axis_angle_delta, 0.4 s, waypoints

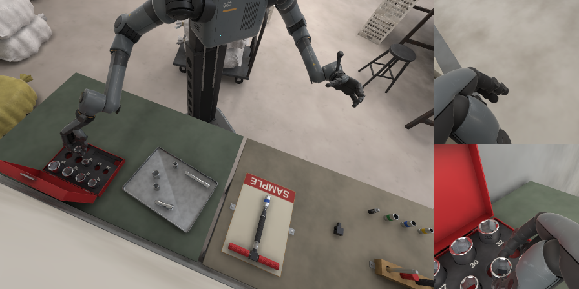R 198 -759 70, 55 -18 -82, -43 -90 -9, 12, tips 16 26 124, 25 64 125, 6 45 64, -14 43 56. L 559 232 342, 27 -95 17, -93 -31 -20, 96, tips 17 13 122, 29 -106 124, 6 -107 125, -18 -107 121. Base. Camera 767 -516 854, -37 32 -87, 49 87 11

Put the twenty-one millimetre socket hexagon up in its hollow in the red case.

right position: 0.9 -2.7 -1.1; rotation: 0.03 0.33 -0.94 1.4; gripper: 0.0; thumb: 0.2 1.1 -0.2; index: -0.1 -1.0 -0.3; middle: 0.0 0.0 0.0; ring: 0.0 0.0 0.0
left position: 0.0 0.1 0.0
base: 0.0 0.0 0.0
